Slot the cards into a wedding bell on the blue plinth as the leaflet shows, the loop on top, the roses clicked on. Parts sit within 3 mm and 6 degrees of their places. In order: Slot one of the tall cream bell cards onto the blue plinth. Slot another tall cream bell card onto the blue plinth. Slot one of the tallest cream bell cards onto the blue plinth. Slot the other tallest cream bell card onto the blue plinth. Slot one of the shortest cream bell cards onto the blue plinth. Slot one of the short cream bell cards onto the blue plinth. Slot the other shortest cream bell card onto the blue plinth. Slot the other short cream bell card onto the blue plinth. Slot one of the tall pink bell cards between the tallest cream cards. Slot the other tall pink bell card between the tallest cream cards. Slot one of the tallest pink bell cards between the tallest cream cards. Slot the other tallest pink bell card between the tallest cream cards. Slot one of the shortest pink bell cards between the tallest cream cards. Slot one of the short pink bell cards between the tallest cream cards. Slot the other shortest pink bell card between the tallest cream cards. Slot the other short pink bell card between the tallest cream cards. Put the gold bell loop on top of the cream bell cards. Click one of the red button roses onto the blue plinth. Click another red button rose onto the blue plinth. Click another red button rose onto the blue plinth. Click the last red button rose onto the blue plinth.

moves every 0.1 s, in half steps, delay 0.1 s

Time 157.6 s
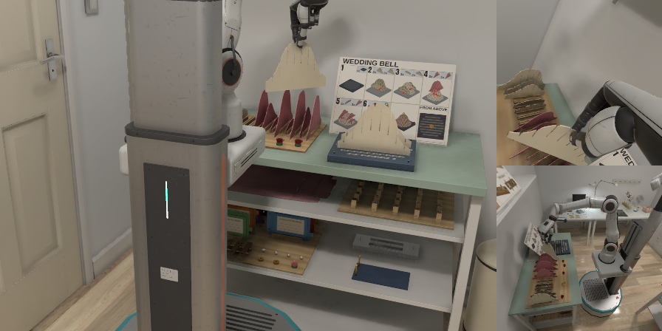C520 R548565735496599510473490596000t521557676i524575678m509564589r486561580l469559572e494481627

R604494433497534497500
R604496433497534497500
R605496434499534497500
R603496435499534497500
R604496433497536497500
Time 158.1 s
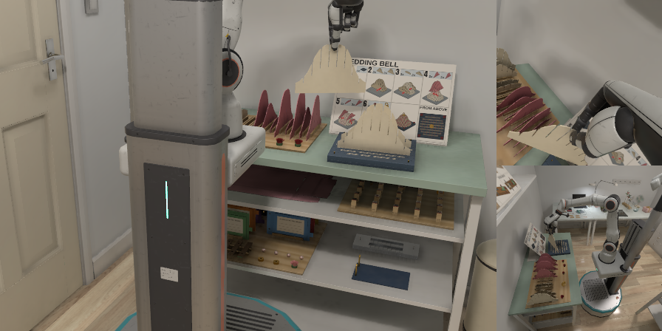C520 R574564719499599510502490599000t521557676i524575678m509564589r486561580l469559572e495481624

R601496434497534497500
R602502437500534496500
R599518438500532496500
R580546450499526497500
R560574463499520497500
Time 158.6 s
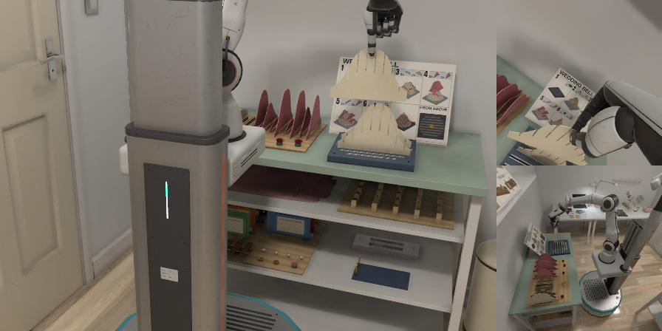C520 R602566702503600510532490594000t521557676i524575678m509564589r486561580l469559572e501482622

R532586478497512497500
R512580492t502511497
R501568498500502496500
R497558501
R496550500
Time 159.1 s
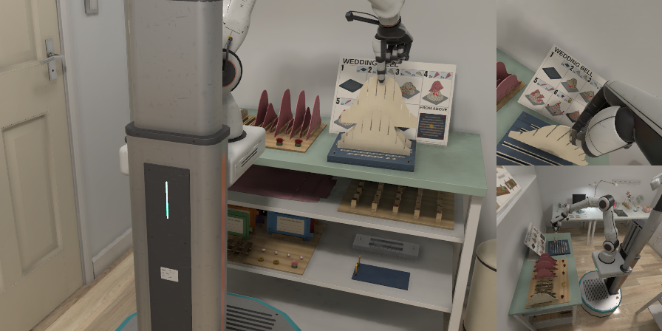C520 R608588698504600509540490591000t522557676i524575678m509564589r486561580l469559572e510485625

R496546500
R498534499
R498524499
R498514499500500500500
R497508501
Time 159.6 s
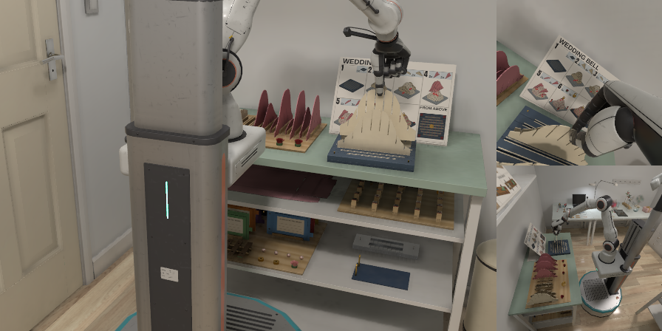C520 R608597698504600509540490591000t522557676i524575678m509564589r486561580l469559572e513487626

R498502499
hold
R498498499
hold
hold
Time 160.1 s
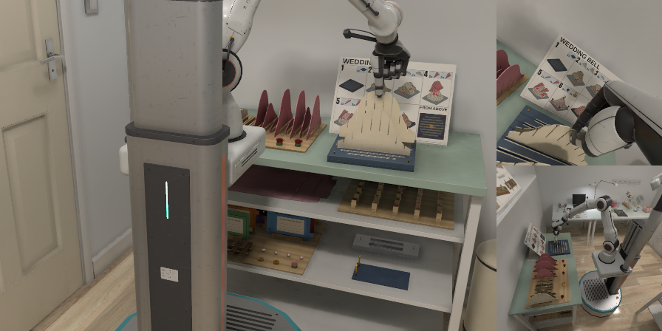C520 R608598698504600509539490591000t522557676i524575678m509564589r486561580l469559572e514487626

hold
hold
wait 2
R496498499
hold
R496498499
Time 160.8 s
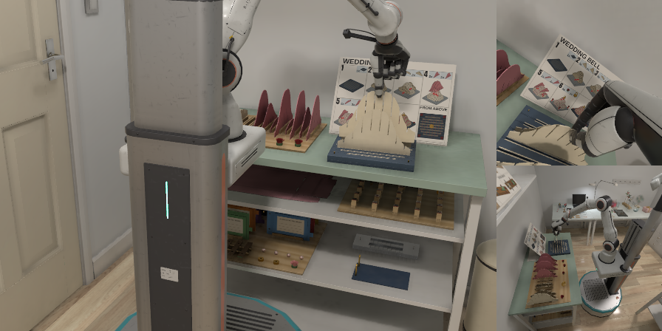C520 R608598698504600509539490591000t522557676i524575678m509564589r486561580l469559572e513487626

hold
hold
R498506499
R498514499
R497516501501502498500
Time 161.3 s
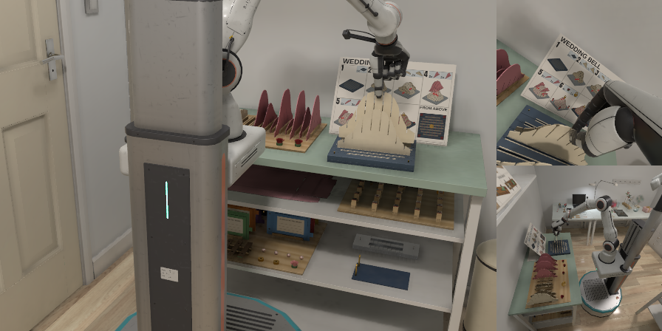C520 R608600698504600509540490591000t522557676i524575678m509564589r486561580l469559572e514487627

R497514501
R496510499
R496510499
R498510499
R498510499
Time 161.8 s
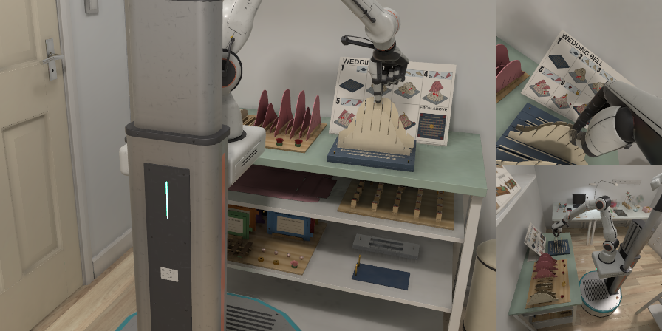C520 R608603699505599509540490591000t522557676i524575678m509564589r486561580l469559572e515488627

R496504499
R496500500502500501500
R500500500501500503500
R505504498500500504500
hold
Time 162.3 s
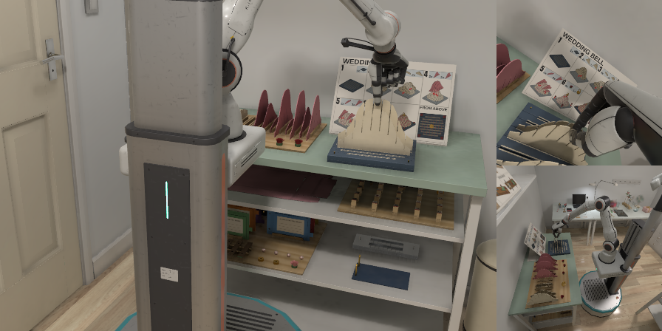C520 R608605699503600509540490591000t522557676i524575678m509564589r486561580l469559572e517489628

R501498498502500501500
hold
R497498497
R497500497
R498504499
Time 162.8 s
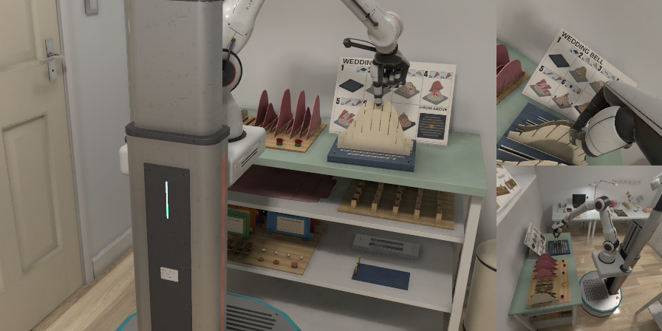C520 R608605698503599510540490591000t522557676i524575678m509564589r486561580l469559572e517489627

R498508499
R498510499
R499510497502500501500
R499506497
hold
